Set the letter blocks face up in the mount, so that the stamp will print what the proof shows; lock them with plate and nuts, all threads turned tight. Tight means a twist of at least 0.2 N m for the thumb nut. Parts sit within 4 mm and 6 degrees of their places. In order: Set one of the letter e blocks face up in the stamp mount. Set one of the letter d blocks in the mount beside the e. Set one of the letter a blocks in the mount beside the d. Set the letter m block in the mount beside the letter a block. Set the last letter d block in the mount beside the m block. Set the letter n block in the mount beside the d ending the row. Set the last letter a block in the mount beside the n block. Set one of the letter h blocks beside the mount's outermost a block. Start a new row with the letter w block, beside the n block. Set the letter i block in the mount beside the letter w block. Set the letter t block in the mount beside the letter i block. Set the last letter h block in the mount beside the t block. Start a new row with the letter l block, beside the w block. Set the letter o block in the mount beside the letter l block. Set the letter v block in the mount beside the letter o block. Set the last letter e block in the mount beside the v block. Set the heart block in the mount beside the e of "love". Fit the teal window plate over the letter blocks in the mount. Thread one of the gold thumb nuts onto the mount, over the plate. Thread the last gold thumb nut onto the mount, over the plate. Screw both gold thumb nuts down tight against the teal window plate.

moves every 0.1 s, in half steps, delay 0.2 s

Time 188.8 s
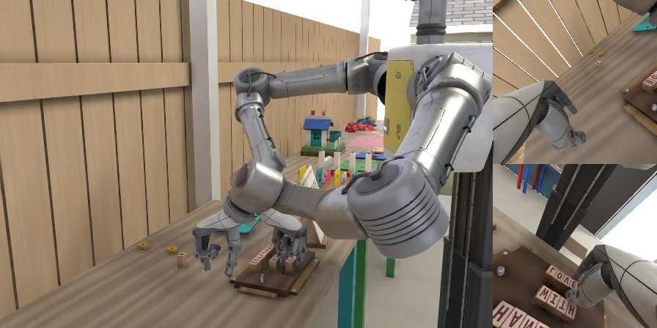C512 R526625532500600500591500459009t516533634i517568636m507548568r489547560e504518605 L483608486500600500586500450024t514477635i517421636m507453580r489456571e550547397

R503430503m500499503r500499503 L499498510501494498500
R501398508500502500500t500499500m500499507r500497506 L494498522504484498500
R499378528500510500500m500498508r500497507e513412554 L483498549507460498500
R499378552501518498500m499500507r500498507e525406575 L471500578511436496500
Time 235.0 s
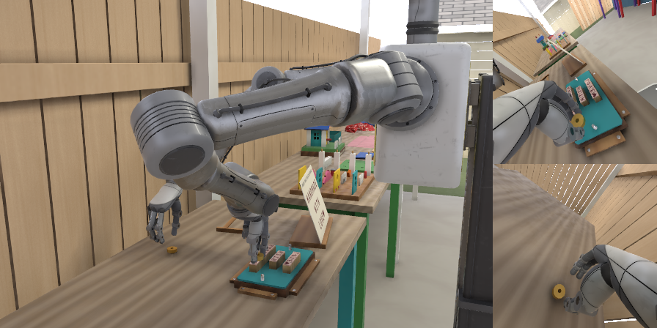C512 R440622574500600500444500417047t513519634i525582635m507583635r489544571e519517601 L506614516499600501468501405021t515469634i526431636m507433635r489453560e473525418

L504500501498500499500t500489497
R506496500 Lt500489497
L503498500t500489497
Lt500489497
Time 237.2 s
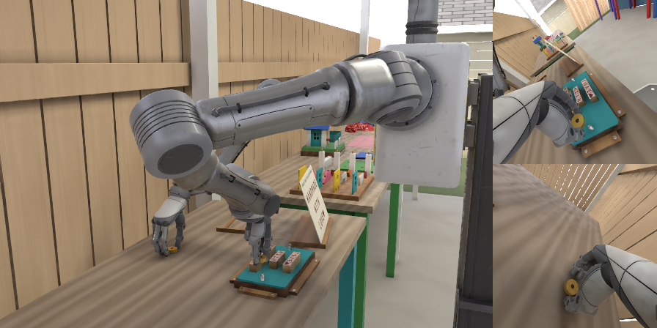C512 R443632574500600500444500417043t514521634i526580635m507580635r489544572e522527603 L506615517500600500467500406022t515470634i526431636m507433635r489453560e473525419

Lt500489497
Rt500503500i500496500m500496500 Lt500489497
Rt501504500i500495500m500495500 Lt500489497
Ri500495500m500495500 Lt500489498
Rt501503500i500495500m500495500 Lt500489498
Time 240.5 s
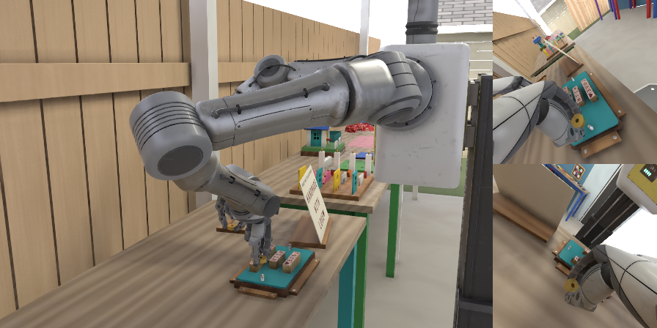C512 R490613568499600500596501473021t515530634i526567636m506566635r489546560e521508605 L506615517500600500467500406022t515470634i526431636m507433635r489453560e473526419

R604498488501384496500t501514497e479456439 Lt500489497
R604498488503384497500t501514496 Lt500489497
R597500490501392498500t501514496 Lt500489497
R590502491501402498500t501514496e483486434 Lt500489497
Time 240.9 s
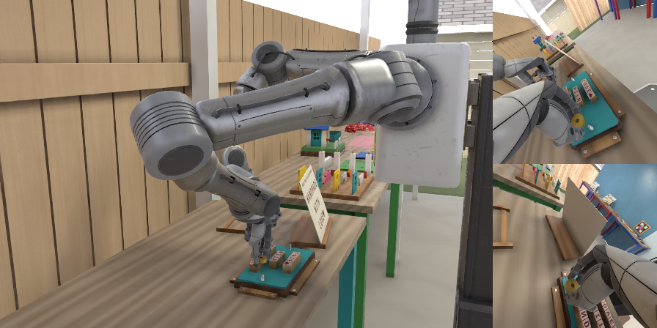C512 R514613566499600499579501561021t515529634i526567636m506566635r489546560e517497594 L506615517500600500467500406022t515470634i526431636m507433635r489453560e473526419

R571506496503426497500t501514497e488512463 Lt500489497
R542510497501456498500t501514497e494528489 Lt500489497
R520510499501480498500t501514497e497526500 Lt500489498
Rt501514496 Lt500489498
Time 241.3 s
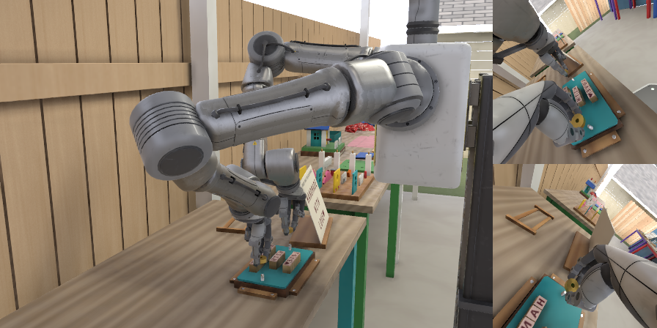C512 R529614564500600499533501594021t515530634i526567636m506566635r489546560e515495585 L506615516500600500467500406022t515470634i526431636m507433635r489453560e473525419

Rt501514496 Lt500489498
Rt501514496 L504498498t500489497
R504498501500500500500t501514496 Lt500489497
Rt501514496 Lt500489497
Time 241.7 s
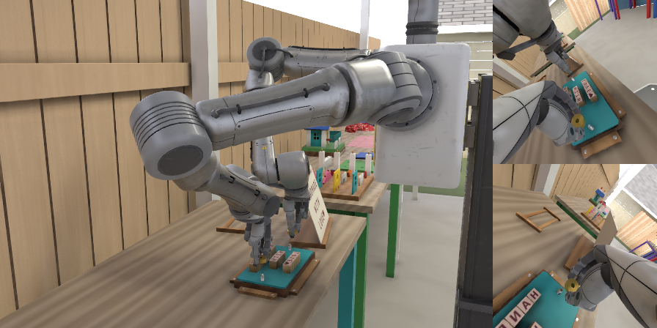C512 R531615564500600500524500597021t515530634i526567636m506566635r489546560e514498585 L506615517500600500467500406022t515470635i526431636m507433635r489453560e473526419

Rt501514496 Lt500489497
R503500503t501514496 Lt500489497
Rt501514496m500494498 Lt500489497
Rt501514497 Lt500489498
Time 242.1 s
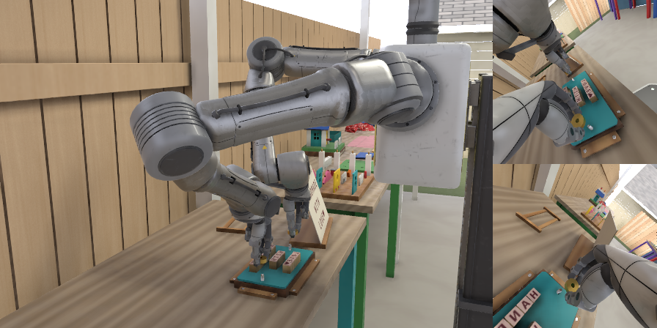C512 R531615564500600500524500597021t515530634i526567636m506566635r489546560e514498585 L506615517500600500467500406022t515470634i526431636m507433635r489453560e473526419

Rt501514497 Lt500489498
Rt501514497 Lt500489497
Rt501514496 Lt501489497
Rt501514496 Lt500489497e510524485
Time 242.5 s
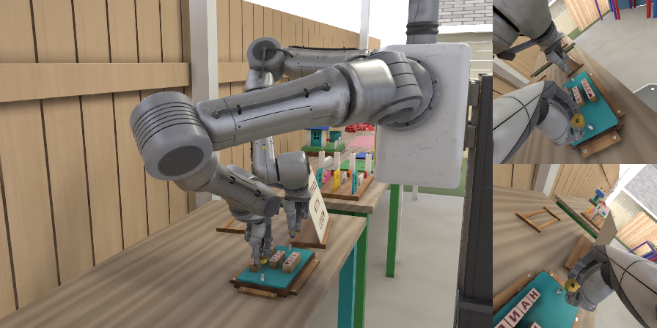C512 R531615564500600500524500597021t515530634i526567636m506566635r489546560e514498585 L506615517500600500467500406022t515470635i526431636m507433635r489453560e473526419

Rt501514496 Lt500489497e524550470
Rt501514496 Lt501488497e532564464
Rt501514496 Lt500489498e535566467
Rt501514496 Lt501488497e539574471
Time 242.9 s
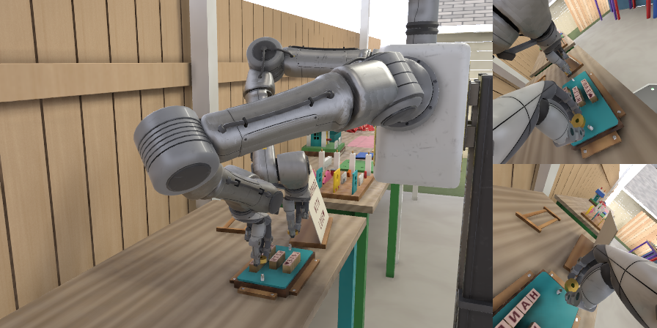C512 R531615564500600500524500597021t515530634i526567636m506567635r489546560e514498585 L506615517500600500467500406022t515470634i526431636m507433635r489453560e475531416

Rt501514496 Lt500489497e544578472
Rt501513497 Lt500489497e550582477
R502498501t501513497 Lt500489498e554584481
Rt501514497 Lt501488497e562590488
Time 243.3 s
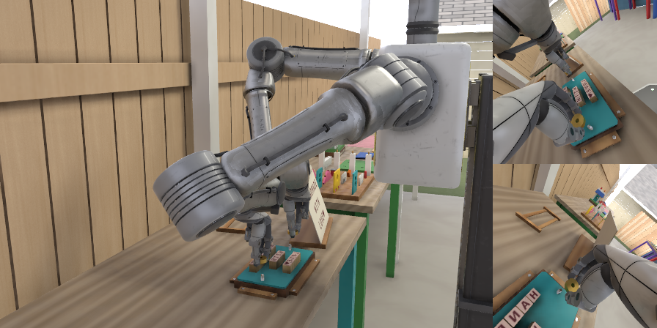C512 R531615564500600500524500597021t515530634i526567636m506567635r489546560e514498585 L506615517501600500467500406022t515470634i526431636m507433635r489453560e483546410

Rt501514496 Lt501488497e566594494
Rt501514496 Lt501487497i499508498m500505498e571596504
Rt501514496i498492497 Lt501486496i499509497e579600513
Rt500514496 L502498501t501485496m499506497e579594522
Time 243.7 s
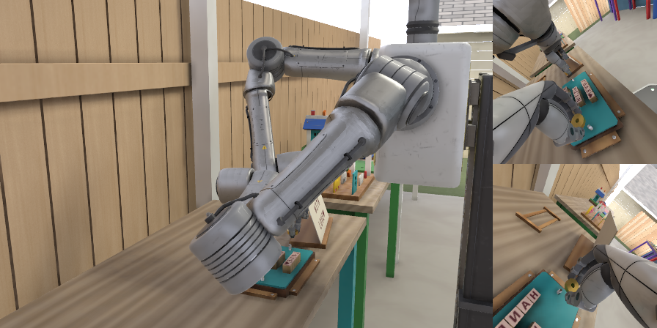C512 R531615564500600500524500597021t515530634i526567636m506566635r489546560e514498585 L506615517501600500467501406022t515470634i526431636m507433635r489453560e496564407

Rt500514497 L503498500t501485496e552560519
Rt500514497 Lt501485496
Rt500514497 Lt501487497i498507498m500504499
Rt500514496i499492498 Lt500489497m500503499
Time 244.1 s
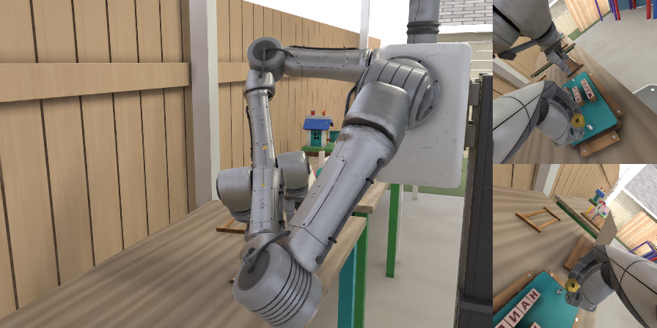C512 R531615564500600500524500597021t515529634i525567635m506566635r489546560e514498585 L506615516501600500467501406021t515470634i526432635m506433634r489453560e511581409

Rt500514496 Lt500489497
R502502501500496500500t500514496 L504502501500496500500t500489498i499507498
R499508502500488500500t500514496e500516503 L506510500500488500500t500489498
R494516500500484500500t500514496e499522507 L507516498500484500500t500489497
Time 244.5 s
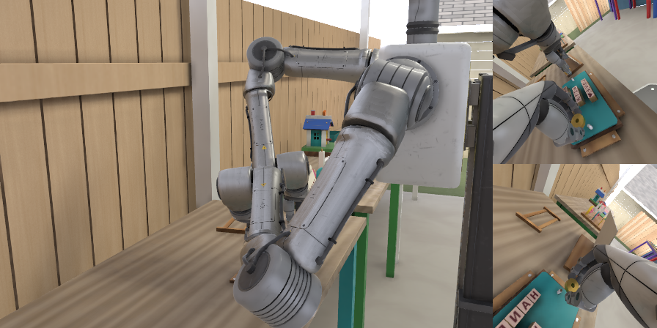C512 R531615564500600500524500597021t515530634i526567636m506566635r489546560e514498585 L506615517500600500467500405022t515470634i526431635m506433635r489453560e511582410

R493520502499484502500t500514496e500530506 L508520497499482502500t500489497
R493520502500486503500t500514497e501530508 L507520498499486502500t500489497
R497518500t500514497e501528511 L506518500t500489497
R500514500t500514496e502526515 L502514501t500489497
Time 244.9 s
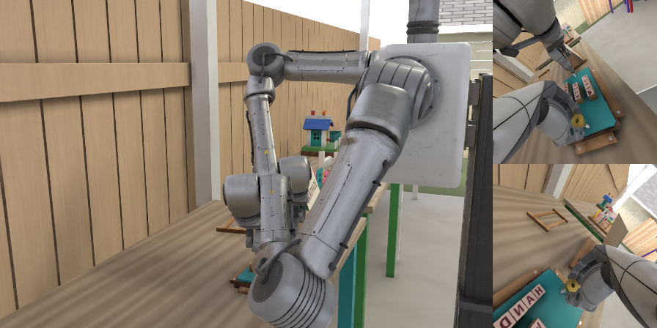C512 R529619564500600500514500599021t515530634i526567636m506566635r489546560e514502586 L507619516500600500478500402022t515470634i526431635m506433635r489453560e516585409

R502510501t500514496e504524517 L502510501t500489497
R504510501t500514496e504522517 L503510500t500489498
R504508501t500514496 L503508500t500489498
R503506500t500514497 L502506501t500489498
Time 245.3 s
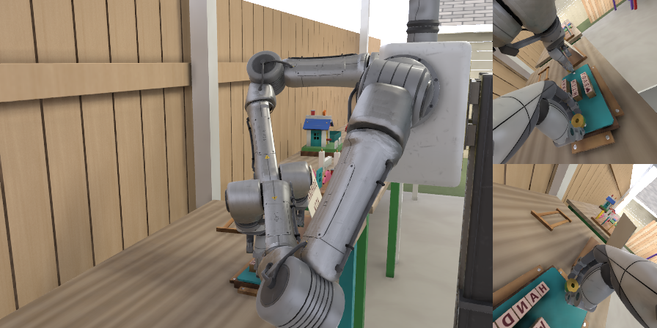C512 R529622564500600500512500599021t515530634i526567636m506566635r489546560e514508588 L507622516500600500480500402022t515470634i526431635m506433635r489453560e519586409

Rt500514497 Lt500489497
Rt500514497 Lt500489497
Rt500514496 Lt500489497
Rt500514496 Lt500489497
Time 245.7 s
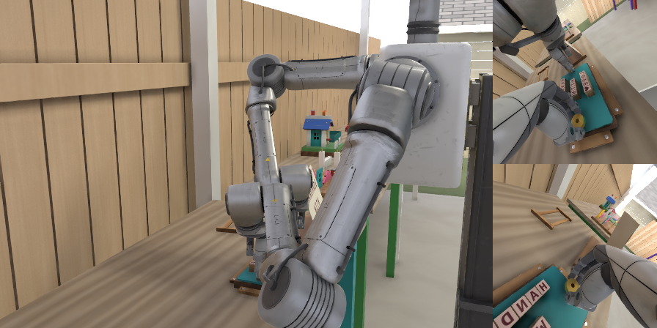C512 R529623564500600500512500599021t515529634i526567636m506566635r489546560e515510589 L507624516500600500479500402022t515470635i526431635m506433635r489453560e520587409

Rt500514496 Lt500489497
Rt500514496 Lt500489497
Rt500514496 Lt500489497
Rt500514496 Lt500489497
R503498500t500514496 Lt500489498
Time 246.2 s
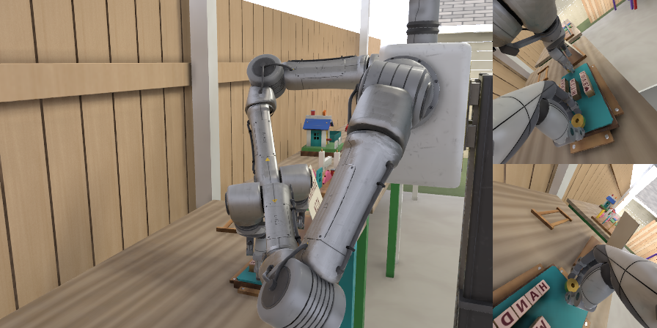C512 R529623564500600500512500599021t515530634i526567636m506566635r489546560e515510589 L507624516500600500479500402022t515470634i526431635m506433635r489453560e520587409

Rt500514496 Lt500489498
Rt500514496 Lt500489497
Rt500515496i498491497m500493497 Lt500488497
R503502503t500516496m500492497 L503500503t500487497i499508498m500504499
R505504504t500516496 L502504504t500487497
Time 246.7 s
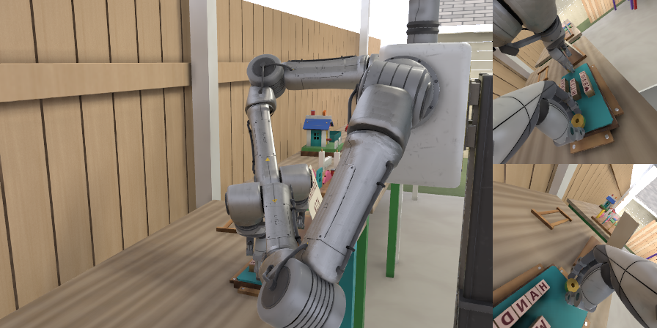C512 R529623564500600500512500599021t515530634i526567636m506566635r489546560e515510589 L507624516500600500479500402022t515470635i526431635m506433635r489453560e520587409

R505506504t500516495 L500506506t500487497
R505506507500502500500t500517495m500493497 L499506507500502500500t500487497
R505504504500520500500t500517495 L499504507500520500500t500485496m500504498
R505502504500544500500t500517495 L500500506502544501500t500483495i498509497m500504498
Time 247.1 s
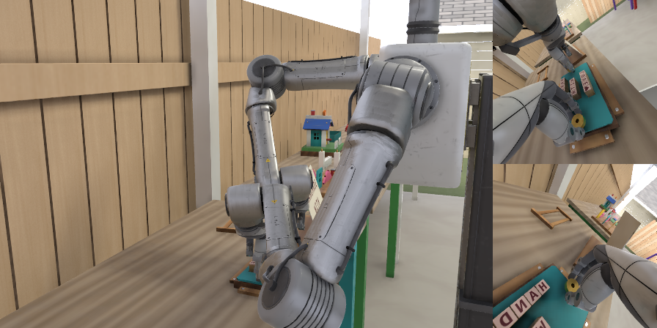C512 R529624564500600500512500599021t515529634i525567635m507566635r489546560e515510589 L507624516500600500479500402021t515470634i526432635m506433635r489453560e520587409

R505500504498576499500t500517495 L502500507500576500500t500481494i498509497m500504498e404446527
R503500503497604500500t500517495 L502500507500604500500t500481495
R505498504497620500500t500517495 L502498507500620500500t500481495e385438582
R505498504500624500500t500517495 L503498505500624500500t500481495m500503499
